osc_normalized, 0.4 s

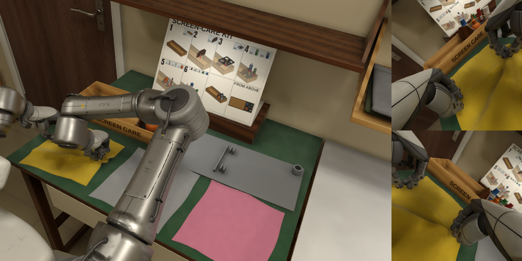R 514 102 15, 0 0 -100, 100 7 0, 0, tips 19 51 130, 25 60 134, 7 57 132, -11 47 60. L 529 289 16, 0 0 -100, -97 24 0, 3, tips 17 -42 134, 26 -61 135, 7 -60 135, -11 -43 71. Base. Camera -63 -428 800, 72 24 -65, 39 -92 9

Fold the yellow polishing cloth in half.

[0.000, 0.000, 0.000, 0.000, 0.000, 0.000, 1.00, 0.001, 0.006, 0.001, 0.002, -0.007, 0.000, 0.001, -0.008, 0.002, 0.000, 0.000, 0.000, 0.000, 0.000, 0.000, 0.000, 0.000, 0.000, 1.00, 0.008, -0.109, -0.040, -0.009, 0.036, -0.017, -0.007, 0.049, -0.028, 0.000, 0.000, -0.027, 0.000, 0.000, 0.000]
